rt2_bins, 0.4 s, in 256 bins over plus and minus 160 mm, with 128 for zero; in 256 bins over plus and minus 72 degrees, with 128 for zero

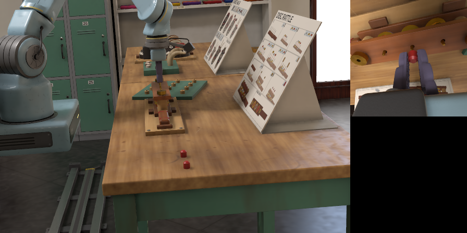R 440 37 102, 0 0 -100, 0 100 0, 13. Base. Camera 386 -1626 405, 5 97 -25, 100 -7 -6

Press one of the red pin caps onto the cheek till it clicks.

0 129 128 119 128 128 128 255 128 128 128
